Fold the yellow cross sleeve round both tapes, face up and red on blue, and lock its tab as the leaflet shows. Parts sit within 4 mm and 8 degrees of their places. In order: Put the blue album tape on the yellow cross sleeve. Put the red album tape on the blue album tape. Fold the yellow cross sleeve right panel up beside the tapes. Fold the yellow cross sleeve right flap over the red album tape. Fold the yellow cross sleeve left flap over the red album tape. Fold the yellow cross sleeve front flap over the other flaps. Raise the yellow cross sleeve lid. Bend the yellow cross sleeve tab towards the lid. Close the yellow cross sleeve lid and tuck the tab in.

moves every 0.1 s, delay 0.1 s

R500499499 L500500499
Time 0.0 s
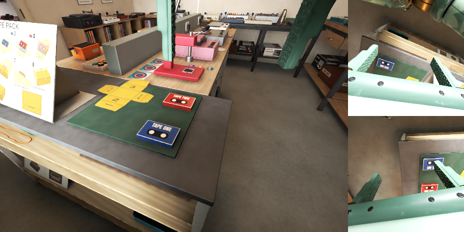C539 R513513290500600500402500520110e575482260 L455507269500600500402500519110e395490274

R500496498 L500497498
R500489497e498489495 L500490497501500500500e497488490
R499481497501500500500e497480491 L499481496e496478484
R499474496e495475489 L499474496e497472483
R500473498e494475489 L499473498e499473484
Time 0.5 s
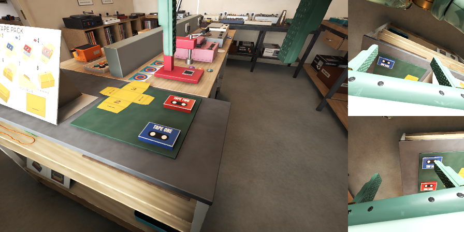C539 R513512292500600501402500520110e574482260 L455506271500600501402500519110e395490273

R501476501e494477490 L500475501e499474487
R500480501e495479493 L501479501e499477491
R500479500e495479493 L501479501e500477491
R500480501e496480494 L500481501e500479492
R501485502e497482496 L500484502e499481495
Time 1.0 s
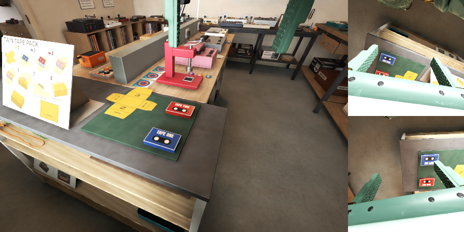C539 R514512298500600500402500520110e573481261 L456505276500600500402500519110e396488272

R501493502e500488499 L501491502500500500500e498487499
L500498501
R500500501
hold
R500498499500500500500 L500498499500500500500
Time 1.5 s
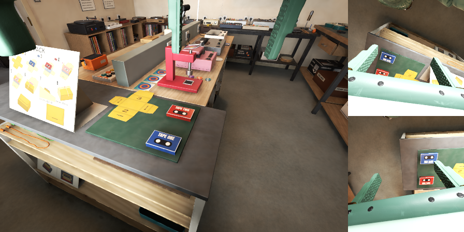C539 R515515302500600500402500520110e573482263 L457508280500600500402500519110e396489274

hold
B502502500
B506506500
B511512500
B515517500
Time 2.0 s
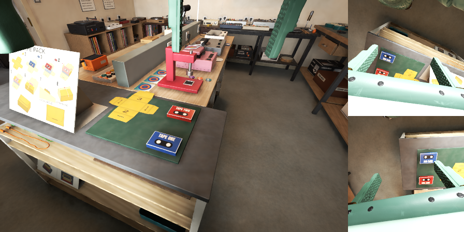C539 R515514302500600500402500520110e572482263 L457507280500600500402500519110e395489275

B519521500
L500500500 B522524500
B525526500
B525527500
B524527500
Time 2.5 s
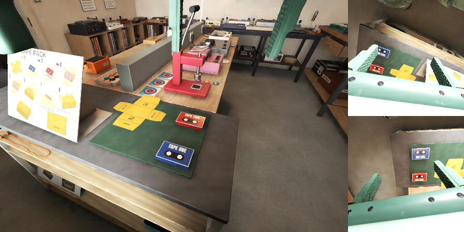C539 R515514302500600500402500520110e574482261 L457508280500600500402500519110e397489273

B522524500
B520521501
L501499499 B515516501
B510511500
R501499498500500500500 B506506500
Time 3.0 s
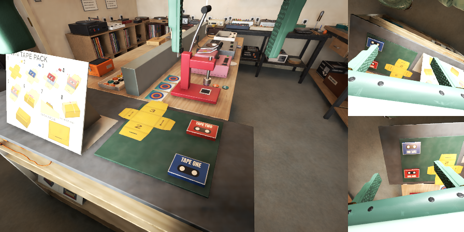C539 R515514302500600500402500520110e573482262 L457508280500600500402500519110e397488273

hold
hold
hold
hold
hold
R504506498500506500500
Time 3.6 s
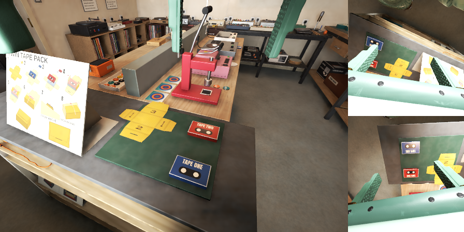C539 R515514302500600500402500520110e573482263 L457508280500600500402500519110e396489274

R508513496500514500490 L501501500500499500496
R515524493500525500500 L505506501500497500500
R520532491500534500491 L510514504500493500500
R523538490500540500500 L518527509500488500500
R525540489499542500493 L524537512500483500495
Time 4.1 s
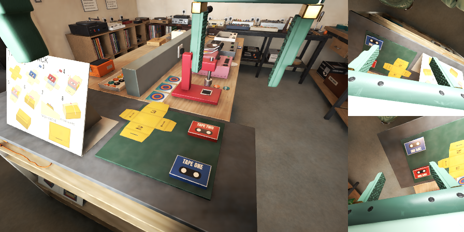C539 R521524300500600500414500551093e582486264 L459511281500600500401500514106e397490277

R525540489499543500500 L528543514500480499500
R524540488500544500492 L530546515500478499500
R524540488500543500500 L530547515499477499500
R525540489500543500492 L530546515500478500494
R525540489499543500500 L530546515500478500500
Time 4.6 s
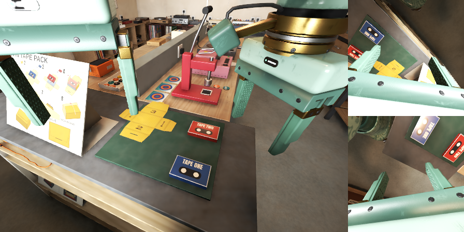C539 R534546294500600500475500597078e600499264 L473533289500600500402500478101e406500294

R525540488499543500493 L530546515500478499500
R524540488500543500500 L530547516500477499500
R524540489500543499492 L530547516501477500495
R524540489500543499500 L530547516501478500500
R524539489500543500491 L530547516500478499500
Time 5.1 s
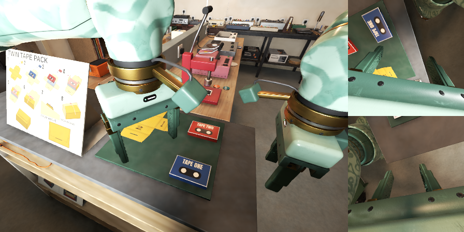C539 R546565289500600500545500589054e615513260 L488556297500600499417499444090e419512306

R523538489500542500500 L530547516500477499500
R522535489499539500500 L530547517501477500496
R517527492499529500500 L529545516501479500500
R511517495500519499500 L526541514501480500500
R504508497500509499500 L519532511501484500500
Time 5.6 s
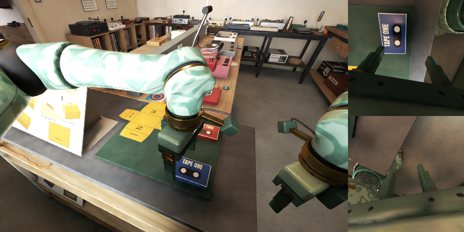C539 R559587284499600500595501532046e625526253 L505583306499600499449499414086e434527314

R501502498500503500500 L512520508501490499500
L506510505501495499500
hold
hold
hold
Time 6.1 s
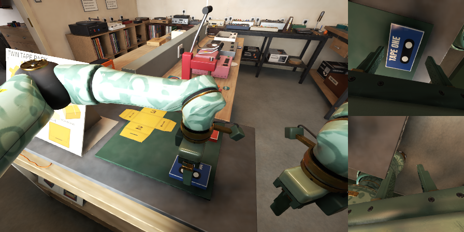C539 R561589283500600500597500524046e626528251 L511593309500600500464500407086e440534315

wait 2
R499499500
L499498499
hold
R500499499 L500499499
hold
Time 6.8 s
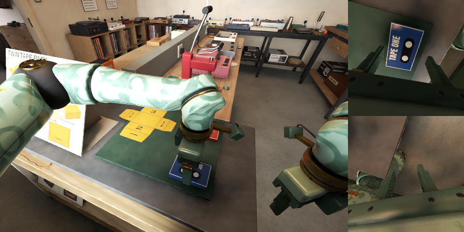C539 R560589283500600500597500524046e626528252 L511592309500600500464500407086e440533315

L500501500
L499505503
L499511505500501501500
L499516505
L500517503
L499515501501500500500
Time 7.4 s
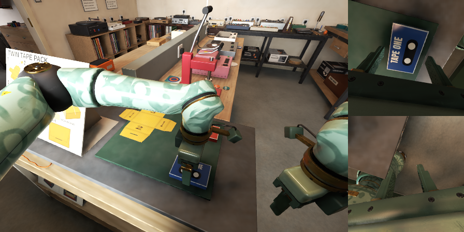C539 R560589283500600500597500524046e626528252 L511597311499600500463499407086e440536315

L499511500
hold
L500501500
L500499500500500500477
hold
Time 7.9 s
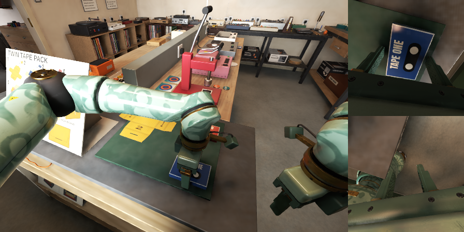C539 R560589283500600500597500524046e626528252 L511602312499600500463500407086e441538315

hold
L500500499
L500500499500500500494
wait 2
L500493500
L499486501
L496479506
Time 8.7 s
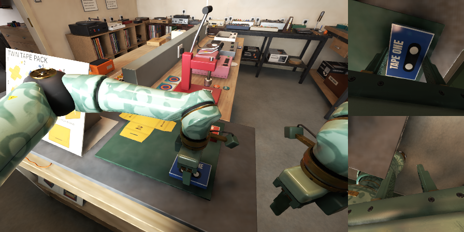C539 R560589283500600500597500524046e626528251 L511600312499600500463500407068e441538315

L490478513
L481484528
L473493540
L468499548
L465502551
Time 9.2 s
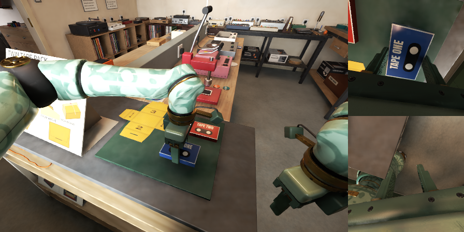C539 R560589283500600500597500524046e626528252 L503593323499600500463500407068e433532314

L464504551501500500500
L464504552
L464504553
L465504552
L466503550
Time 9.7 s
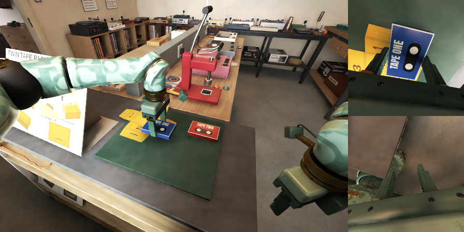C539 R560589283500600500597500524046e626528252 L483595353500600499463499407068e425532313

L469503546501501500500
L476503534
L484502523
L493500511
L499499503
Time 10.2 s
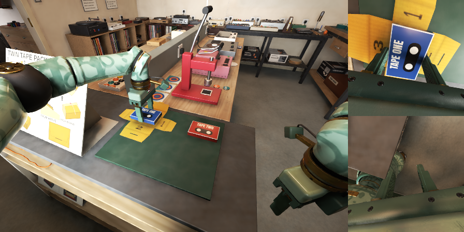C539 R560589283500600500597500524046e626528251 L470596371500600500462500407068e428535314

hold
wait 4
L501499499
hold
hold
hold
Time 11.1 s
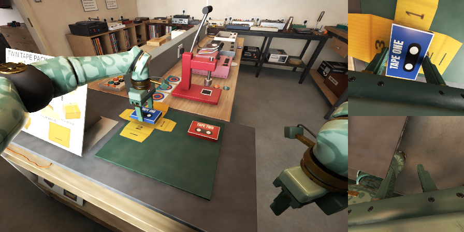C539 R560589283500600500597500524046e626528252 L470596372500600500462500407068e428535314

L498506500
L497511500
L498512500
L499509499499499501516
L500505499
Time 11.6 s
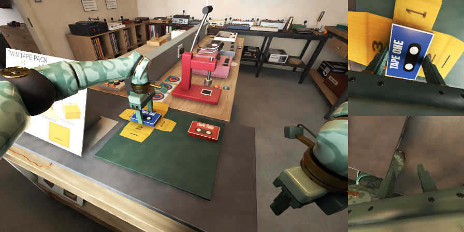C539 R560589283500600500597500524046e626528251 L470601372500600500462500407068e428537314

L500501499500500500500
hold
L499499500
hold
hold
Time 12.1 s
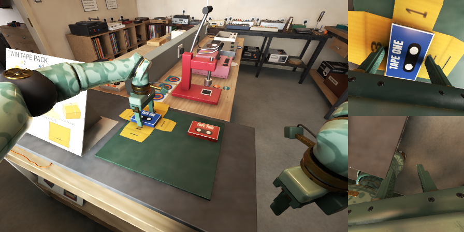C539 R560589283500600500597500524046e626528252 L470601372500600499463499407084e429537314

hold
L500494499500500500503
L503488498
L512484495
L523484492
L538489487
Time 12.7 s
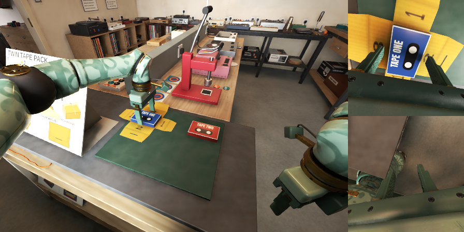C539 R560589283500600500597500524046e626528252 L472598371500600499463499407087e429535314

L550495483
L556499480
L556500480
L557500480500499499500
L556500480
